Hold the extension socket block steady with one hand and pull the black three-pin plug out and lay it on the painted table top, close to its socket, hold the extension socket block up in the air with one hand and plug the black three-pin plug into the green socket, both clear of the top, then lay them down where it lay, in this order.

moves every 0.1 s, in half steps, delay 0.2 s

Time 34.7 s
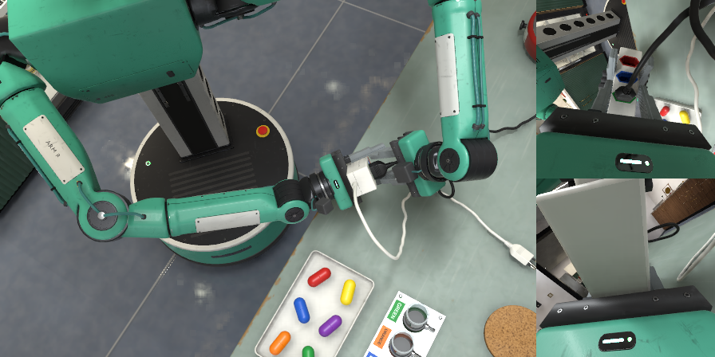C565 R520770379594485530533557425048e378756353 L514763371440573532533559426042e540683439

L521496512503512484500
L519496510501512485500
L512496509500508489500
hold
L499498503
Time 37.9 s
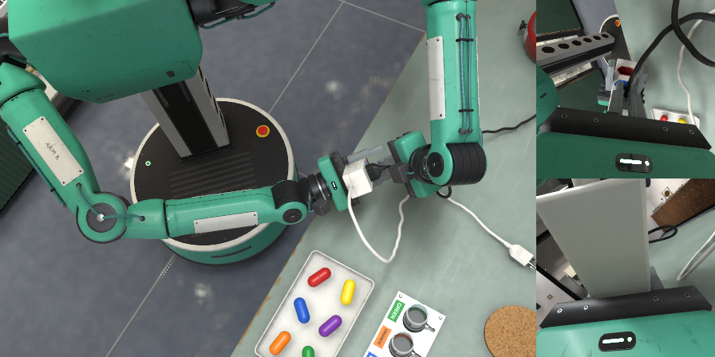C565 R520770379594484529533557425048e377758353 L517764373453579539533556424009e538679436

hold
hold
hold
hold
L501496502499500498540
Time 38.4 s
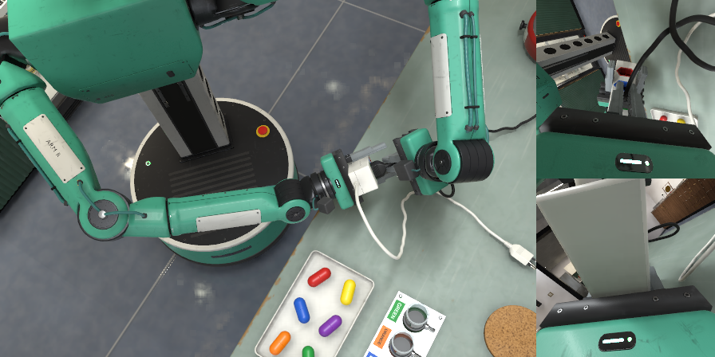C565 R521770379594486531533557425048e379755353 L519763373452579539533557424009e539680437

L501496502499500498540
L501496502500500500540
L499498503500500500532
hold
hold
L496496499
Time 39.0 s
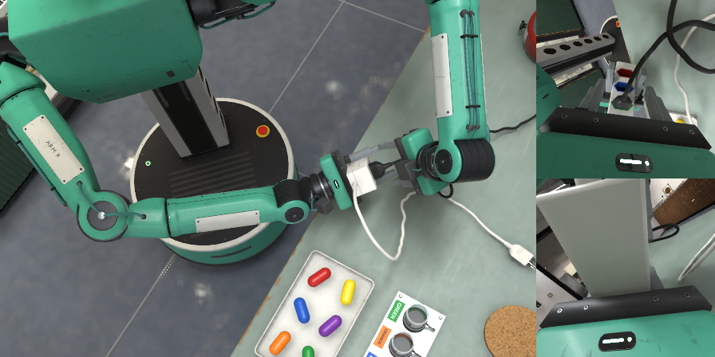C565 R520770379594485530533557425048e378756353 L519763373453579539533557424068e539680437

L490494495498496505500
L481490490494490513500
L474488486491486518500
L468486482491482522500
L464488481490482525500
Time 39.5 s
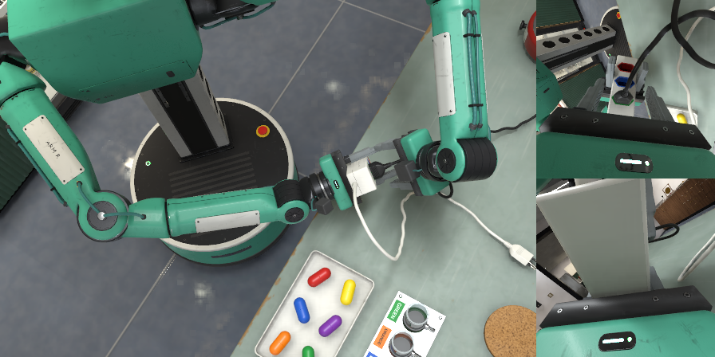C565 R520770379594485530533557425048e378756353 L517762372446577534533556424068e539681438

L462492482490482525500
L458494483489482523500
L459494485489482523500
L464496487490484520500
L473498490493488515500
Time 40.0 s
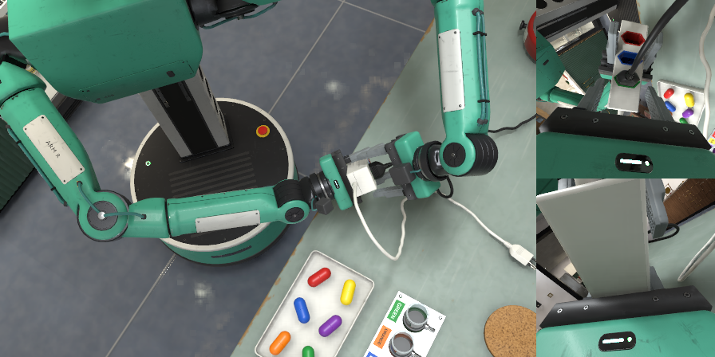C565 R520770379594485530533557425048e378756353 L508760366426566517533556425068e542687443

L484496497496494508500
L492496501499498503500
hold
L499498503500500500460
L499498503500500500460
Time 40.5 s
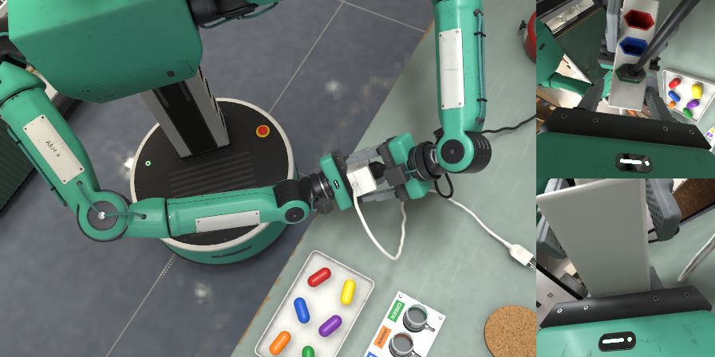C565 R520770379594485530533557425048e378756353 L503760364420559508534556425068e544691446

L499498503500500500460
L496498501500500500460
L496498501500500500490
L497498503500500500490
L497498503500500500490
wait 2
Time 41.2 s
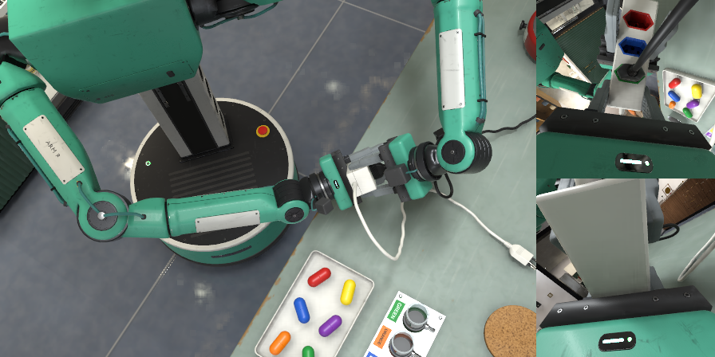C565 R520770379594485530533557425048e378756353 L503760364419559508533557425048e544691446

hold
hold
R498498501500500500524
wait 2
R497496503
hold
L496496501
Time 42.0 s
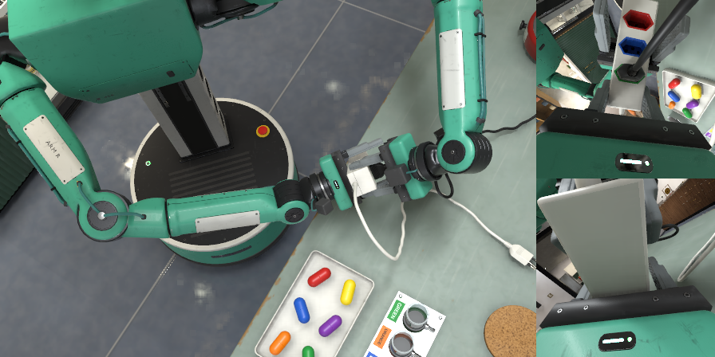C565 R520770379594485530533557425072e378757353 L503760364420559508533557425048e544691446

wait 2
R492500501
R478502497
R460504489 L506494504
R441506483 L520490508
R431508480 L539492516502500495500
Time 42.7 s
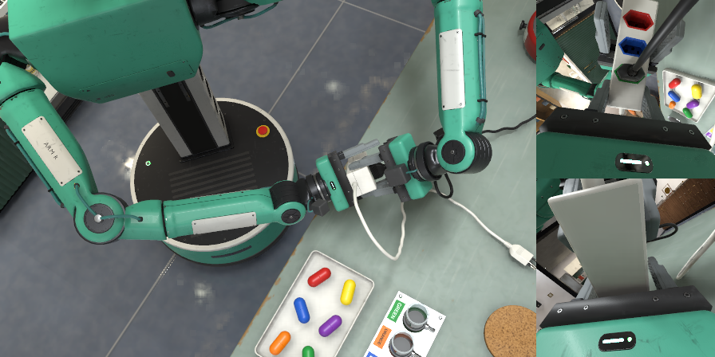C565 R518770378594485530533557425072e376757352 L503760364419559508533557425048e544691446

R430508482 L558498526505498485500
R440506485 L558508533508496476500e503504527
R456504488 L545522537513494466500
R472502493 L534532537518492460500
L530534536519492457500
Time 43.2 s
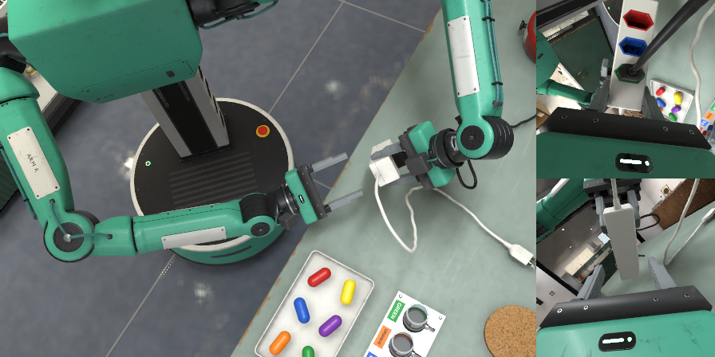C565 R501773373594485530533557425072e360760345 L516761370427568510542555428048e544693452

L528534537518492455500
L528534539518492455500
L530534538517492458500
L532534537517492458500
L535534539518492455500
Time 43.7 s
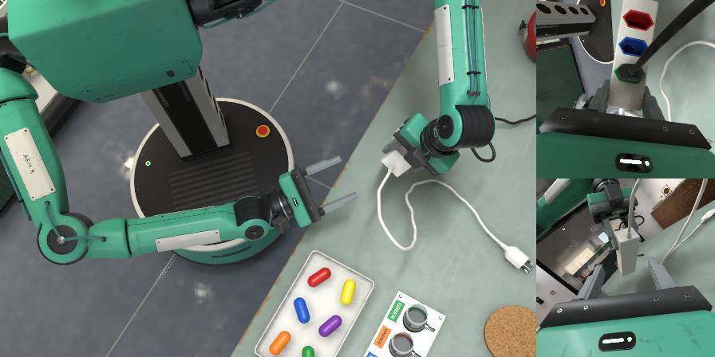C565 R499773372594485530533557425072e357760344 L524772379457589519567545441048e543688456

L535534541518492455500
L537536540519492457500
L540538541519492457500
L542540542517492458500
L544542542517492458500
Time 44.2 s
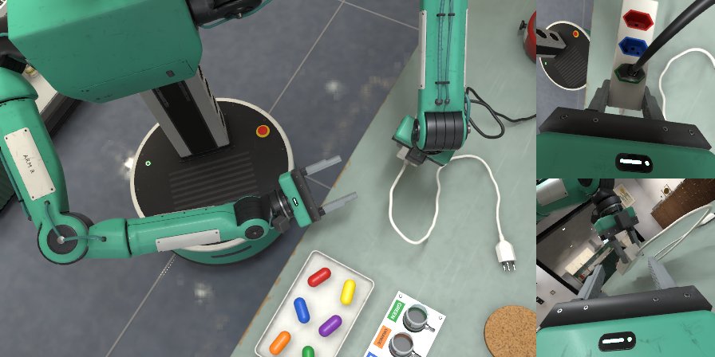C565 R499773372594485530533557425072e357760344 L534782390492594533585523452048e539677450

L540536537515494463500
L528524526512496473500
L517512517507496483500
hold
L499498504501500497500
